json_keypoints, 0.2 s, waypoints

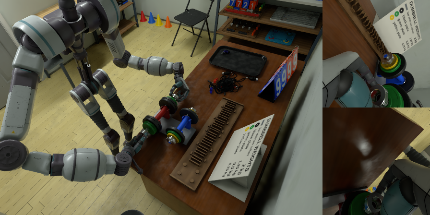R 455 -112 88, 1 100 0, -70 1 -72, 29, tips 21 23 154, 22 91 155, 9 55 79. L 459 239 88, 0 -100 1, -90 0 43, 30, tips 22 -22 153, 23 -89 155, 9 -56 78. Base. Camera 990 -550 1090, -42 50 -75, 82 56 -9
{"right": {"points": [454.6, -232.1, 87.6, 472.5, -112.3, 105.8, 438.4, -111.9, 70.5], "thumb": [21.3, 23.5, 153.5], "index": [21.8, 90.6, 154.7], "middle": [8.9, 55.4, 78.8]}, "left": {"points": [458.6, 358.6, 86.2, 436.5, 238.6, 98.5, 481.7, 238.6, 76.8], "thumb": [22.5, -21.8, 153.5], "index": [22.5, -88.9, 154.6], "middle": [8.7, -55.7, 78.2]}, "base": [0.0, 0.0, 0.000]}

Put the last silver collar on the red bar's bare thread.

{"right": {"points": [454.1, -232.4, 88.0, 465.0, -112.6, 110.3, 444.5, -112.3, 66.6], "thumb": [21.3, 24.5, 153.5], "index": [21.8, 91.5, 154.7], "middle": [8.9, 54.6, 79.4]}, "left": {"points": [459.3, 358.8, 87.0, 441.6, 239.0, 105.5, 476.6, 238.6, 70.9], "thumb": [23.5, -22.9, 153.5], "index": [22.5, -89.8, 154.6], "middle": [8.7, -55.8, 78.1]}, "base": [-0.1, -0.1, -0.001]}
